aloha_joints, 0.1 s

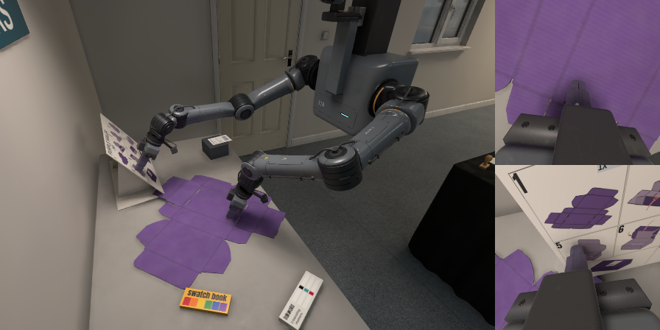R joints 60 10 -17 39 -28 -58 39, 818 -265 156, 57 -3 -82, -5 -100 0, 0. L joints 76 19 -105 87 -49 -23 114, 537 10 20, 32 -22 -92, -59 -81 -1, 0. Torso joints 409. Base. Camera 825 726 760, -38 -75 -55, -90 44 2
[1.333, 0.332, -1.834, 1.511, -0.854, -0.398, 1.998, 0.00, 1.040, 0.182, -0.303, 0.680, -0.492, -1.005, 0.678, 0.00, 0.409, 0.000, 0.000, 0.000]

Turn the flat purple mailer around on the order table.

[1.321, 0.330, -1.840, 1.513, -0.854, -0.399, 2.003, 0.05, 1.033, 0.184, -0.302, 0.690, -0.495, -1.009, 0.681, 0.00, 0.408, 0.000, 0.000, 0.000]
